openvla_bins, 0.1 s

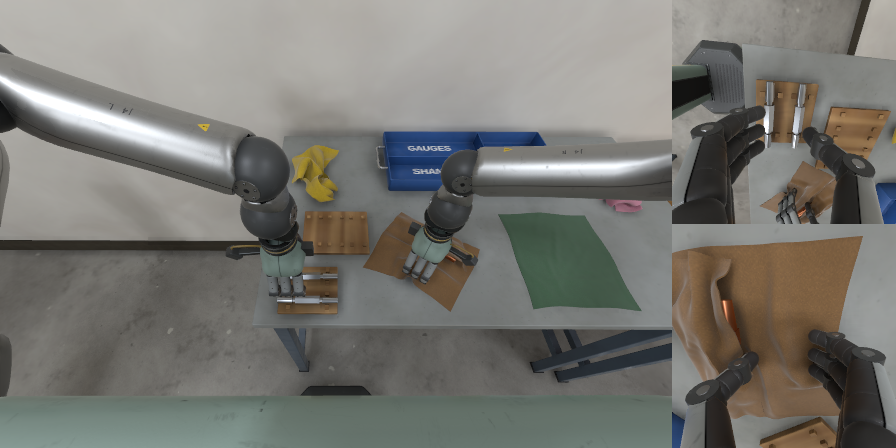R 221 95 725, 5 53 85, -56 71 -42, 56, tips 0 -39 145, 23 36 146, 0 35 146, -23 36 147. L -93 104 598, 0 52 86, -1 -86 52, 43, tips 0 31 145, 23 -30 147, 0 -30 147, -23 -30 147. Base. Head 0 54. Camera 667, 0 -58 -81

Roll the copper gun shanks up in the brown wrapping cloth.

128 125 123 128 128 128 120 128 127 128 128 130 128 128 130 128 128 129 128 128 128 128 128 128 128 87 128 128 128 128 128 128 128 128 128 128 128 128 128 128 128 128 128
